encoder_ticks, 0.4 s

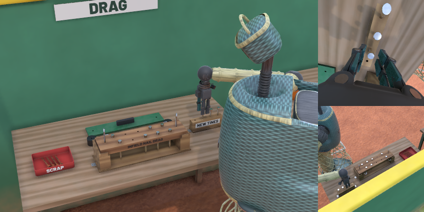R joints 124 116 54 130 -104 -95 -21, 382 -589 891, 0 1 -100, -62 78 1, 36. Torso joints 670. Camera 27 1431 2116, 25 -82 -51, -96 -29 0
3457,3366,2661,3524,868,965,1813,36,670

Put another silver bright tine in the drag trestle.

3457,3367,2662,3525,869,964,1813,0,670
